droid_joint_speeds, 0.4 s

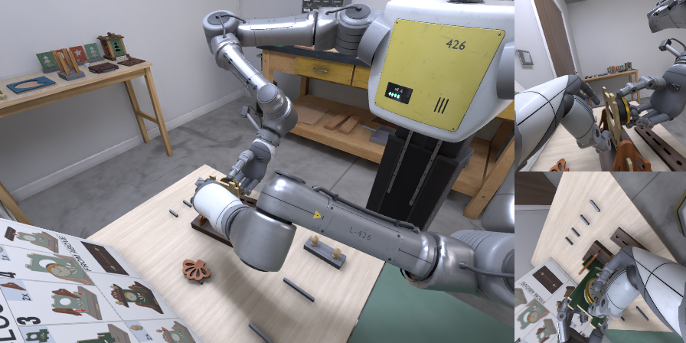R joints 70 65 -86 133 -159 66 78, 581 -178 119, 94 35 -5, 1 -18 -98, 37, tips 12 10 134, 22 44 123, 8 82 140, -11 47 122. L joints 53 18 -40 83 96 -52 -18, 629 -149 120, -30 -58 -76, -37 80 -47, 39, tips 13 -12 128, 17 -89 130, 7 -47 80, -11 -44 71. Torso joints 743. Base. Camera 817 249 539, -47 -63 -61, -79 62 -2

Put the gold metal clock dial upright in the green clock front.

[0.02, -0.01, 0.00, -0.02, 0.06, -0.01, -0.02, 0.79, 0.000, 0.000, 0.000, 0.000, 0.000, 0.000, 0.000, 0.000, 0.000, 0.000, 0.000, 0.000, 0.00, 0.00, 0.00, 0.02, -0.01, 0.01, 0.01, 0.62, 0.000, 0.000, 0.000, 0.000, 0.000, 0.000, 0.000, 0.000, 0.000, 0.000, 0.000, 0.000, 0.000, 0.000, 0.000, 0.000]
